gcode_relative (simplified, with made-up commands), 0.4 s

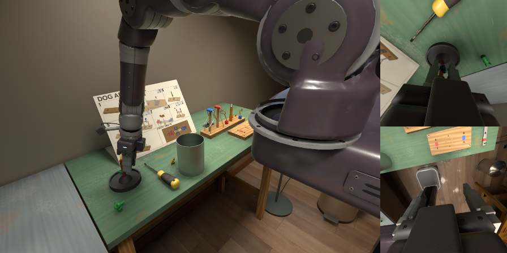R 331 -323 350, 0 0 -100, 0 -100 0, 94. L 529 262 73, 17 14 -98, -68 73 -1, 26. Base. Camera -14 450 466, 68 -59 -43, -67 -74 -4

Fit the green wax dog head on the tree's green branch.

T1 G91 G1 X-0.5 Y-0.4 Z0.0
T2 G91 G1 X-21.7 Y-11.1 Z31.0 A-4.0 B0.5 C5.9 S26.2
